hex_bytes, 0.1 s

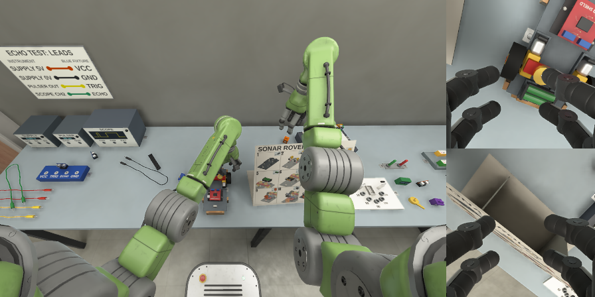R 255 465 479, 0 100 0, 68 0 74, 42, tips 19 -30 147, 18 29 147, -18 29 147, -18 -29 147. L 15 666 410, 0 100 0, -92 0 -40, 37, tips 18 26 147, 18 -27 147, -18 -27 147, -18 26 147. Base. Head 0 52. Camera 1607, 0 79 62, 100 0 0

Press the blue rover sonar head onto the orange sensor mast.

800800800800800800AAE8008008008008008008008008008008008008068067E87FB809729B55800800800800800800800800800800800800800800800800800
